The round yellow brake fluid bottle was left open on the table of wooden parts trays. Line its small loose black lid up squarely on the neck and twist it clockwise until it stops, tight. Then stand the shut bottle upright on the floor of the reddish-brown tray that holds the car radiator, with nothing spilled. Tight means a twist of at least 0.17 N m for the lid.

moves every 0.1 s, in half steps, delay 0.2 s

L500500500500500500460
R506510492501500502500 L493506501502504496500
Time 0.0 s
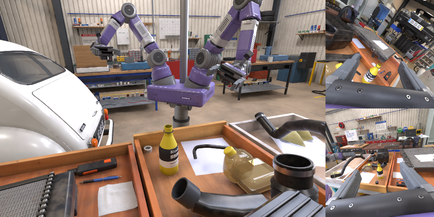C520 R432507474554507416416493446094e445451556 L550530407436507424428458556094e595455474

R516524482504502502500 L484516500502508490500
R526544466507504502500 L473526499504514483500
R534560454510504502500 L462536498509518477500
R541570446513506503500 L455542499510522474500
R542572444514506504500 L455544499508524472500
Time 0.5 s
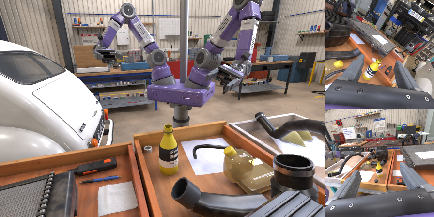C520 R437514469552511415415494447094e444452554 L546535407431516429429463561065e595455473

R543572446514506507500 L456544500510524471500
R543572446512506505500 L456544500510522471500
R542574444514506504500 L456546500510522471500
R542574444514506504500 L456546500510522471500
R542572444514506504500 L457544499508522472500
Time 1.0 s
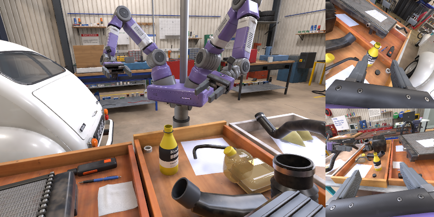C520 R449533454547523415413496451094e437457545 L533547407425540448436475573054e592456469

R543572446514506504500 L459542500508522472500
R543572446512506505500 L459542500510522471500
R541572446512506505500 L462542501509520470500
R539572444512506505500 L463542499507518468500
R541570446512506505500 L465542498506518466500
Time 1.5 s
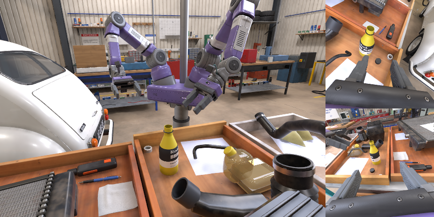C520 R461554439542535416411499455094e430468528 L522559407430564468447485584054e587459462

R534558456511506504500 L466540500504516468500
R523542468508506504500 L466540500504516468500
R513524481504504502500 L466542500506518466500
L467542498506518466500
R499502498 L470544499506516466500
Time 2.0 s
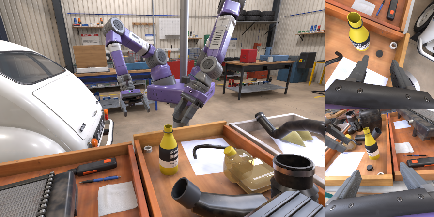C520 R470569427537544418409499459094e432478509 L512571406449584482459494591054e570461454

L472546497506516466500
L473548496504518468500
L473550496504518468500
L475550498506516466500
L476550499506516469500
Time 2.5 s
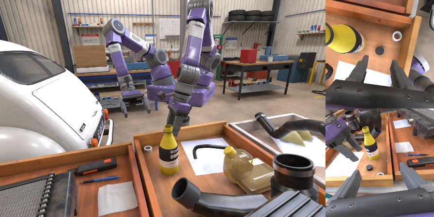C520 R470570426536545418409499459094e432479508 L504583405475597494474500597054e539467453

L480544498504514473500
L487534497503512479500
L493518501503508487500
L498506501
hold
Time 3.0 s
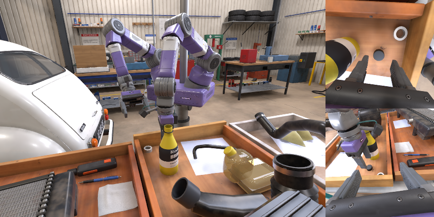C520 R470570426536545418409499459094e432479508 L499594405498600500486500599054e516482455

hold
L500518500
L500534497
L502544496
L502546496
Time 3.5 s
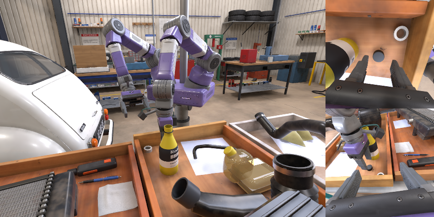C520 R470570426536545418409499459094e432479508 L499596405500600500488500599054e515484455

L502540499
L502528499
L500512500
L500504500
hold
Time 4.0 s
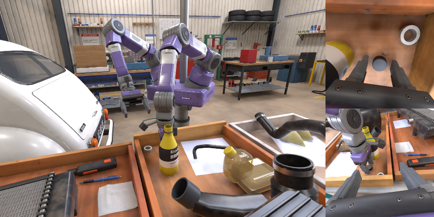C520 R470570426536545418409499459094e432479508 L499607404500600500488500599054e514492451

L500500500500500500460
L500500500500500500460
L500500500500500500460
hold
L500500500500500500460
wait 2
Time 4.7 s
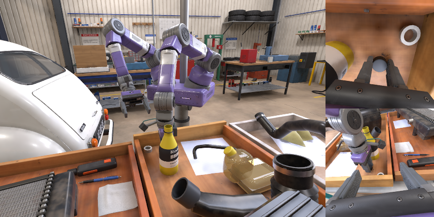C520 R470570426536545418409499459094e432479508 L499607404500600500488500599033e514492451

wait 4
L500476500500494500500
L500450500500490500500
L500424500500484500500
R502500499 L500408500500480500500
R511504485 L500398500500480500500
